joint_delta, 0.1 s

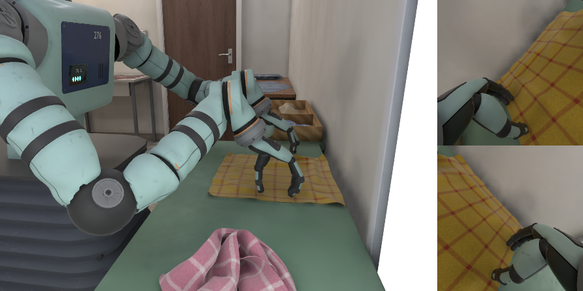R joints 45 19 -40 105 48 -117 94, 506 -47 19, -1 0 -100, 100 -2 -1, 46, tips 13 10 105, 17 69 105, 4 69 105. L joints 41 46 -38 113 58 -97 82, 515 182 21, -1 0 -100, -100 4 1, 46, tips 13 -10 105, 17 -68 106, 3 -69 105. Torso joints 225. Base. Camera 489 -668 297, -15 95 -29, 99 15 -1

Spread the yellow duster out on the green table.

R497503494495490516495499t500500500i500500500m500499500 L495497496494487512495501t500500500i500500500m500500500 B500500500
